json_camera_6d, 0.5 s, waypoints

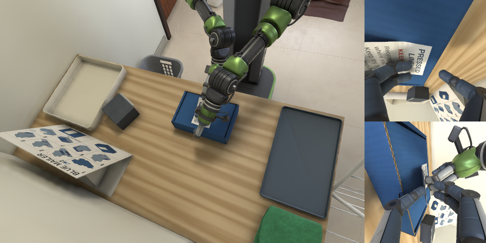R 104 -92 884, -29 96 1, -30 -8 -95, 15, tips 0 -8 144, 12 24 142, -12 24 143. L 58 11 873, -25 35 90, -25 88 -41, 48, tips 0 33 130, 12 -32 129, -12 -32 131. Base. Camera 884, -19 -39 -90
{"right": {"position": [0.104, -0.092, 0.884], "rotation": [0.909, 0.280, -0.309, -0.298, -0.083, -0.951], "gripper": 0.015, "thumb": [0.000, -0.008, 0.144], "index": [0.012, 0.024, 0.142], "middle": [-0.012, 0.024, 0.143]}, "left": {"position": [0.058, 0.011, 0.873], "rotation": [0.934, 0.331, 0.133, -0.252, 0.876, -0.410], "gripper": 0.048, "thumb": [0.000, 0.033, 0.130], "index": [0.012, -0.032, 0.129], "middle": [-0.012, -0.032, 0.131]}, "base": [0.000, 0.000, 0.000]}

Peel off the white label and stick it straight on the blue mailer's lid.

{"right": {"position": [0.109, -0.102, 0.889], "rotation": [0.909, 0.278, -0.309, -0.297, -0.086, -0.951], "gripper": 0.002, "thumb": [0.000, -0.004, 0.143], "index": [0.012, 0.024, 0.142], "middle": [-0.012, 0.024, 0.142]}, "left": {"position": [0.063, 0.015, 0.887], "rotation": [0.932, 0.337, 0.135, -0.255, 0.873, -0.417], "gripper": 0.055, "thumb": [0.000, 0.033, 0.130], "index": [0.012, -0.045, 0.138], "middle": [-0.012, -0.033, 0.130]}, "base": [-0.001, 0.000, 0.000]}
